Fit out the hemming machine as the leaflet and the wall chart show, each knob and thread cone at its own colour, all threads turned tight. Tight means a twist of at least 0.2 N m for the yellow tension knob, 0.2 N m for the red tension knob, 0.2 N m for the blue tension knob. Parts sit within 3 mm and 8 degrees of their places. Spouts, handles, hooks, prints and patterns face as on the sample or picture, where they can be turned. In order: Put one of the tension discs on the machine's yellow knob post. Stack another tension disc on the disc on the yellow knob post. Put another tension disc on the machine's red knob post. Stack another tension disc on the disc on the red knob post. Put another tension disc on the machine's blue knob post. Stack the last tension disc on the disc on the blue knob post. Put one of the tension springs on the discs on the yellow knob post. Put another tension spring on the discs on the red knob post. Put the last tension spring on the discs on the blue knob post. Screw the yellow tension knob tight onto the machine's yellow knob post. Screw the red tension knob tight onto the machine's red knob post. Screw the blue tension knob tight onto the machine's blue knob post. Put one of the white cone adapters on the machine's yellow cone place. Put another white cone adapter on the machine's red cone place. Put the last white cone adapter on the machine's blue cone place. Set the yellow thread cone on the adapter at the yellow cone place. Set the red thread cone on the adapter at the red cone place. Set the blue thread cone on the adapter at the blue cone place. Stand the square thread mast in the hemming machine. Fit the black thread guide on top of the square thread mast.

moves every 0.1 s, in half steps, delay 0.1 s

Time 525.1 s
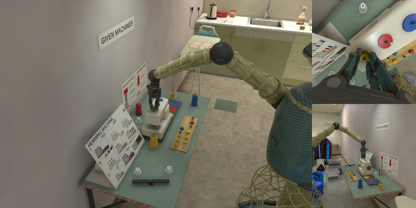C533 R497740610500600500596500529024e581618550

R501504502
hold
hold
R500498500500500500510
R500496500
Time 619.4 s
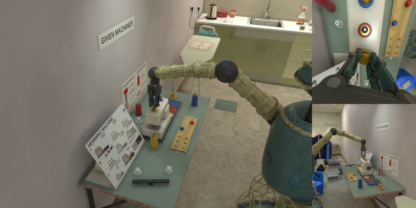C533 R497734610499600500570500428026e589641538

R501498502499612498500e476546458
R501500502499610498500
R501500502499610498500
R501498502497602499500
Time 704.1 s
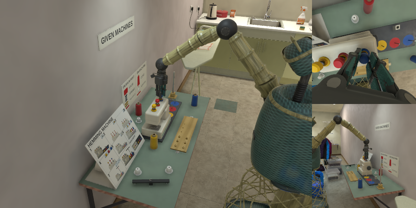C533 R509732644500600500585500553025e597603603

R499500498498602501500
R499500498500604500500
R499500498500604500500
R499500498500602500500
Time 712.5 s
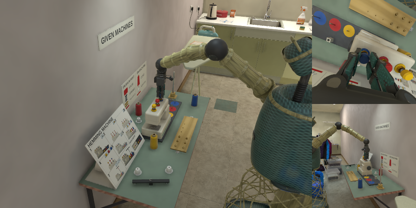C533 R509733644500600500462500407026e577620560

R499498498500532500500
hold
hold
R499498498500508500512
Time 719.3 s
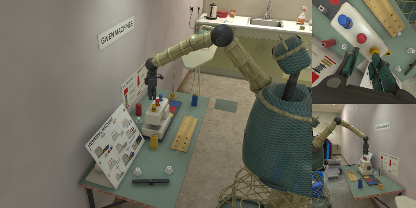C533 R492723616501600501524500403038e585601572

R484518442498462501514e497504499
R483522440498462501500e494506496
R483524440500462500500e492508497
R484526442500462500500e490508498
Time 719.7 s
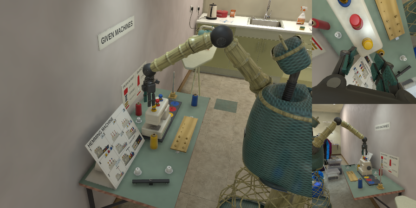C533 R488728603501600500551500414052e584603571

R486526443498462501500
R486528443498462501500
R487530445500462500500
R487532445500464500500
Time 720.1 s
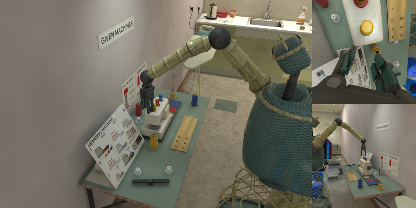C533 R485734591501600500574500432052e581605570

R489532444500464500500
R489534444500462500500
R490536446498462501500
R491536447498462501500
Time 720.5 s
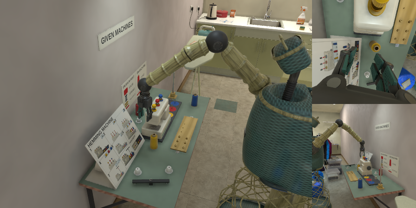C533 R483741579501600500590499456052e577609569

R493536449501462502500
R494538446501462502500
R492538447500462500500e480524504
R492540447500462500500
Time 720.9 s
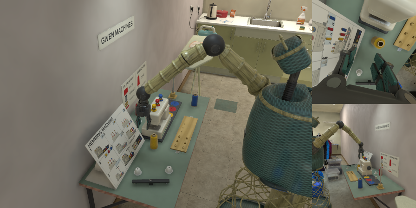C533 R481749568500600501598500480052e574612568

R492540451498464501500
R493538449498464501500
R495540448500462500500
R496542450500462500500
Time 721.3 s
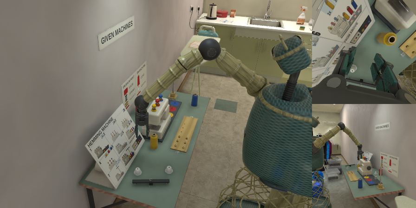C533 R479758556500600500599500512052e568620567

R493540449500462500500
R493540449500462500500
R495540448500462500500e480534498
R495540448498462501500e477536517
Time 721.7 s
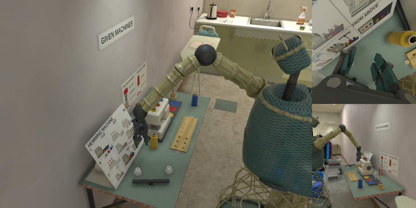C533 R478767545501600501592499540052e564627565

R495538448498462501500e475538517
R494538450501462502500e477538503
R494538446501464502500e481538491
R493538444500464500500e481540486
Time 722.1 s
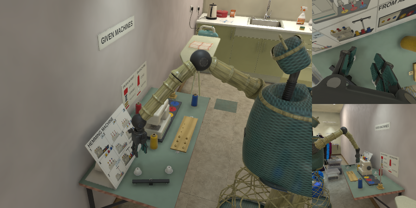C533 R477776533500600501577500564052e559636566

R492536447498462501500e478544499
R493536449498462501500e477548512
R494532450500466500500e479546502
R493524459500472500500e487534490
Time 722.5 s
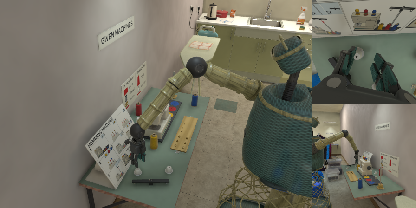C533 R475784522501600500556500583052e554646566

R496516469499480503500e492522491
R500510485498490501500e496510495
Re499502498
R498498501500500500500
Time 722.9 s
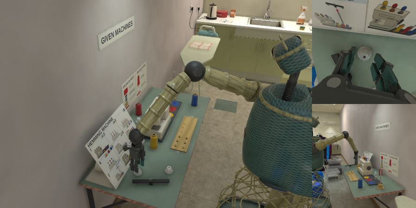C533 R474786518500600500548500588052e553649564

hold
R500502500
R503516501e493514514
R504528500e488526523
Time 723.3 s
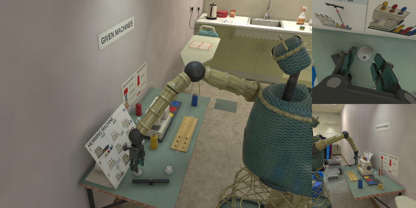C533 R475787518500600500548500588052e552650565

R503536501e489530515
R501534502e493524503
R500524500501500502500e495516498
R500512500
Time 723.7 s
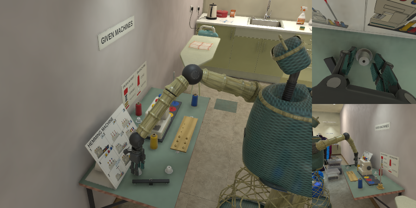C533 R475794518500600500548500588052e550656567

hold
hold
R502498499500500500460
R502500499500500500460
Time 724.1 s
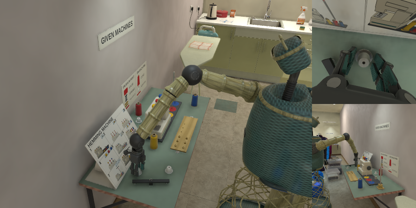C533 R475795518500600500548500588052e550656567

R500500500500500500460
R500500500500500500462
hold
hold
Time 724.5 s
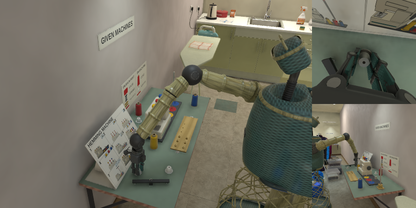C533 R475795518500600500548500588030e550656567

R500496500
R503486503
R511474511
R528476529
R547484549
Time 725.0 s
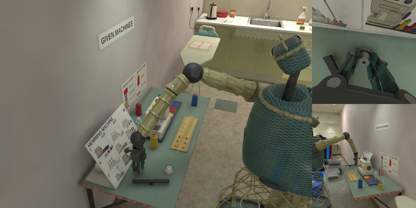C533 R478791521499600500548500588030e552650569

R561488567
R568488577e525444554
R572488582e527448558
R569488586e529450557
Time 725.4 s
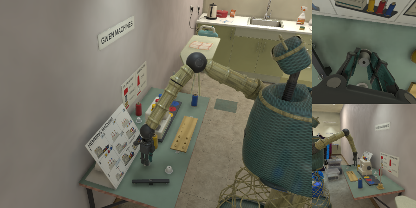C533 R492789537499600500548501588030e558638579

R567488586e530454555
R566488587e530456555
R564488588e532460554
R562486589e534462555
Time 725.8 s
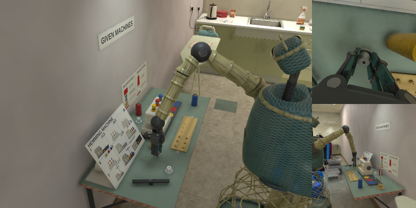C533 R507786556499600500548501588030e565628591

R560486590e535464557
R559486592e536466559
R557486593e539470560
R555486594e541472561
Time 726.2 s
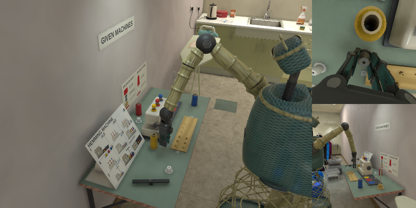C533 R520783576499600499548501588030e573620604

R552484595502502499500e544474562
R550484596
R550484596
R545484596501502497500
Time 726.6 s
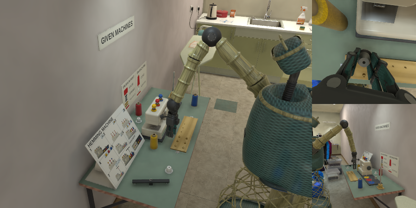C533 R531780597499600500549501587030e583615618

R542484597e553488573
R539484601500502500500e557490578
R536484604e560492574
R533486603502502499500e561498572
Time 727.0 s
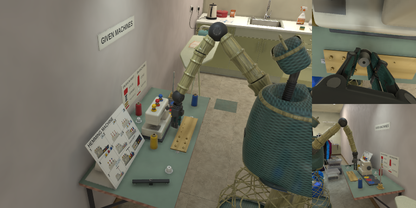C533 R540776619499600499550501586030e596612635

R527486604502502499500e561504572
R519486605502502499500e560508570
R509488607e558514569
R501492608502502499500e552522565
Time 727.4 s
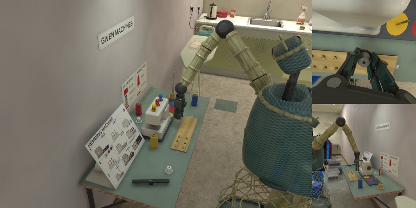C533 R544774642500600499551501586030e610615652

R484494605e539530560
R466500599500502500500e522538551
R446508586e497548538
R431516569503502501500e479552527
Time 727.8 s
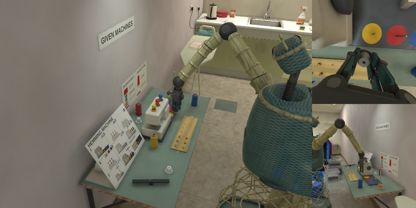C533 R540773661500600499552501585030e616620662

R436516543e471542513
R450512521e471530504
R475504507e482514499
R491500499e495502498
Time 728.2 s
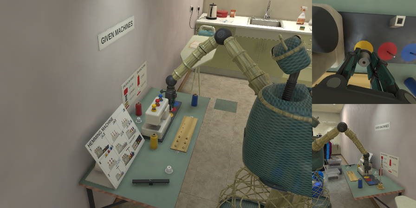C533 R528777670500600500553500585030e610631666

Re499498498
hold
R499500498
R500506496
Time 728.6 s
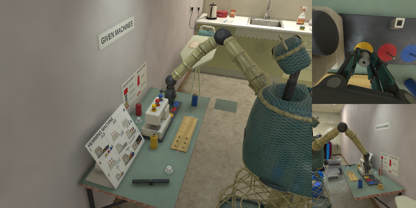C533 R527777670500600500553500585030e610631666

R500510496
R500514496
R499518498
R499522498
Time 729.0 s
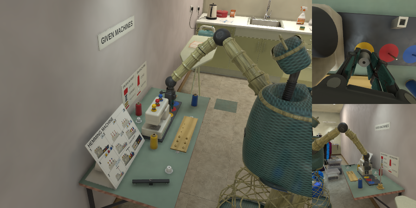C533 R527780670500600500553500585030e608632665

R499522498
R499514498
hold
hold
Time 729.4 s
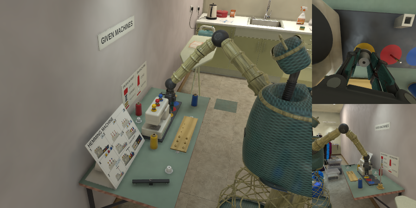C533 R527783670500600500553500585030e606634665

hold
R499524498
R499546498
R499540498
R499520498500500500513
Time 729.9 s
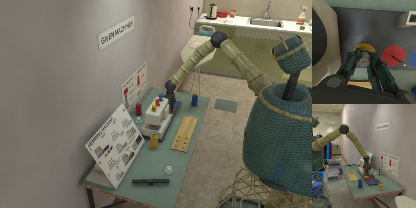C533 R527790670500600500553500585030e603638665

hold
R501500497
R500494500
R500490500
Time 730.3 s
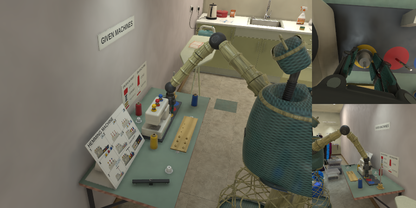C533 R527791670500600500553500585043e603638665

R502478499
R501466497e522484506
R499450498e528476505
R502442499e529470501
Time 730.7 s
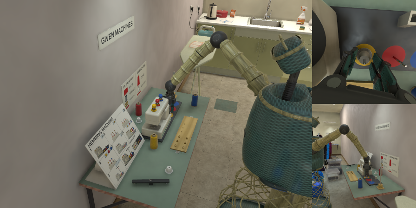C533 R527785669500600500553500585043e607634666

R500448500e524470496
R500464500
R499482498
hold
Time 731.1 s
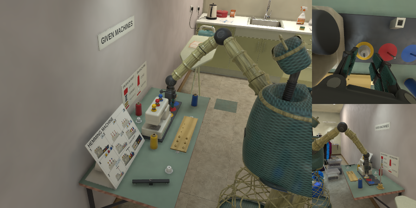C533 R527776670500600500553500585043e610630665

hold
hold
Re516514522
R502498499e530528539
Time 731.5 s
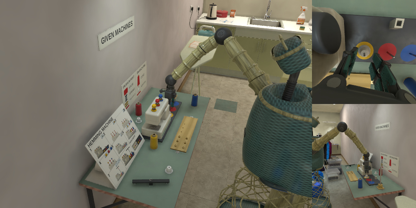C533 R527775669500600500553500585043e611631667

Re535536546
Re534538544
Re533542542
Re533546542
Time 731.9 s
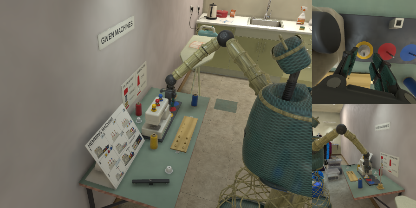C533 R527775670500600500553500585043e619639676

Re533546540
Re532548539
Re526540530
R499498498
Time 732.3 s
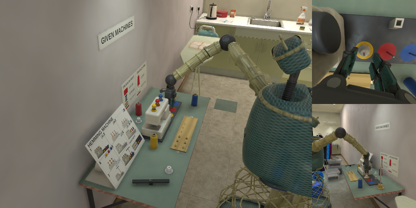C533 R527775670500600500553500585043e625648684

R499498498
hold
hold
hold
